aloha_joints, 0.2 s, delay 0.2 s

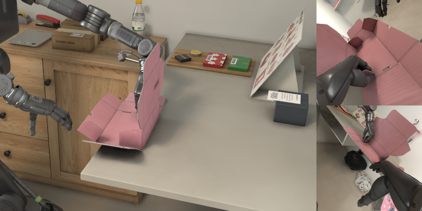R joints -7 41 -32 137 10 -60 26, 307 -128 875, 18 9 -98, 87 45 20, 96, tips 15 -12 123, 21 106 124, 4 107 125, -13 107 122, -29 105 102. L joints 57 28 -64 64 92 -62 -66, 539 116 857, 8 -1 -100, -8 100 -2, 0, tips 15 -40 124, 21 -53 124, 4 -52 125, -13 -52 121, -28 -51 109. Torso joints 362. Base. Camera 997 -1363 1680, -23 86 -46, 96 28 4
[0.994, 0.489, -1.115, 1.115, 1.608, -1.076, -1.149, 0.00, 0.015, -0.040, 0.124, 0.021, -0.053, 0.124, 0.004, -0.052, 0.125, -0.013, -0.052, 0.121, -0.028, -0.051, 0.109, -0.128, 0.712, -0.550, 2.394, 0.175, -1.040, 0.455, 1.00, 0.015, -0.012, 0.123, 0.021, 0.106, 0.124, 0.004, 0.107, 0.125, -0.013, 0.107, 0.122, -0.029, 0.105, 0.102, 0.362, 0.000, 0.000, 0.000]

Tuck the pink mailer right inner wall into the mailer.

[0.973, 0.475, -1.121, 1.075, 1.609, -1.068, -1.183, 0.00, 0.017, -0.057, 0.118, 0.020, -0.046, 0.122, 0.005, -0.046, 0.123, -0.013, -0.051, 0.120, -0.028, -0.050, 0.109, -0.180, 0.539, -0.650, 2.159, -0.043, -0.816, 0.431, 1.00, 0.015, -0.012, 0.123, 0.021, 0.106, 0.124, 0.004, 0.107, 0.125, -0.013, 0.107, 0.122, -0.028, 0.105, 0.102, 0.361, 0.000, 0.000, 0.000]
